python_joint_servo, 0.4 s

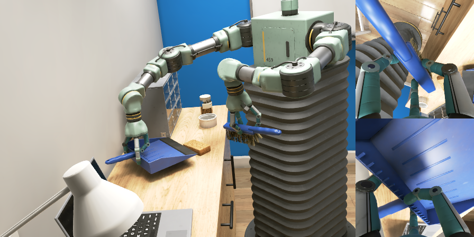R joints 83 25 -107 48 -99 78 62, 653 -256 864, 5 9 -100, -45 89 6, 71, tips 0 -58 147, -12 -7 115, -52 25 146. L joints 83 21 -91 116 -121 107 65, 353 35 957, -19 -1 -98, 98 7 -19, 59, tips 0 25 148, 38 -21 146, -37 -22 147. Torso joints 412. Camera 1325 1053 1542, -52 -78 -35, -80 59 -13
right.servo_j([1.457, 0.443, -1.875, 0.839, -1.731, 1.368, 1.082])
right.gripper.move(0.071)
right.move_thumb(0.000, -0.058, 0.147)
right.move_index(-0.012, -0.007, 0.115)
right.move_middle(-0.052, 0.025, 0.146)
left.servo_j([1.452, 0.362, -1.582, 2.032, -2.106, 1.875, 1.136])
left.gripper.move(0.059)
left.move_thumb(0.000, 0.025, 0.148)
left.move_index(0.038, -0.021, 0.146)
left.move_middle(-0.037, -0.022, 0.147)
torso.move(0.412)

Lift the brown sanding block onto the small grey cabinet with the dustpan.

right.servo_j([1.463, 0.446, -1.878, 0.844, -1.730, 1.376, 1.089])
right.gripper.move(0.072)
right.move_thumb(0.000, -0.055, 0.147)
right.move_index(-0.018, -0.010, 0.106)
right.move_middle(-0.048, 0.029, 0.147)
left.servo_j([1.393, 0.049, -1.588, 1.540, -1.979, 1.870, 0.952])
left.gripper.move(0.044)
left.move_thumb(0.000, 0.009, 0.141)
left.move_index(0.036, -0.009, 0.144)
left.move_middle(-0.034, -0.009, 0.145)
